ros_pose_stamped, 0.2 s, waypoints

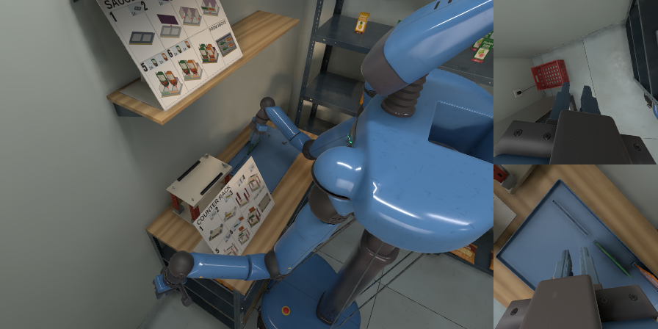R 602 -301 979, 18 27 -95, 81 -58 -1, 17. L 467 542 960, 33 27 -90, -41 -82 -40, 21. Base. Camera 53 691 1984, 35 -59 -73, -85 -53 2
right_pose: {position: {x: 0.6021, y: -0.3012, z: 0.9792}, orientation: {x: -0.878, y: -0.449, z: -0.145, w: 0.079}}
right_gripper: {position: 0.0169}
left_pose: {position: {x: 0.4667, y: 0.5417, z: 0.9598}, orientation: {x: -0.946, y: 0.240, z: -0.128, w: 0.177}}
left_gripper: {position: 0.0214}
base: {forward: 0.0000, left: 0.0000, turn_left: 0.000}

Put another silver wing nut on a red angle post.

right_pose: {position: {x: 0.5796, y: -0.3546, z: 0.9579}, orientation: {x: -0.891, y: -0.427, z: -0.135, w: 0.072}}
left_pose: {position: {x: 0.4667, y: 0.5418, z: 0.9597}, orientation: {x: -0.946, y: 0.240, z: -0.128, w: 0.177}}
